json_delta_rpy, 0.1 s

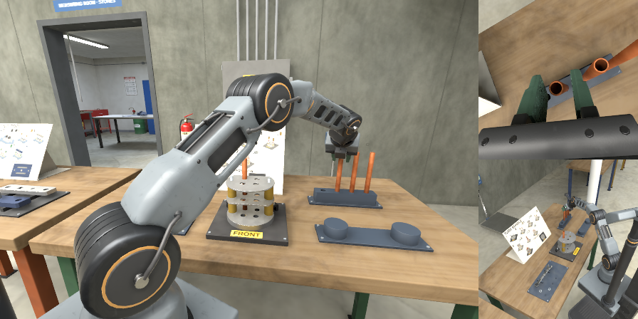R 740 -197 186, 70 2 -71, 3 -100 0, 32. Base. Camera -77 -261 392, 83 49 -28, 50 -86 -1

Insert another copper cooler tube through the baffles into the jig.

{"arm": {"position": {"x": 0.3, "y": 0.1, "z": -0.4}}}
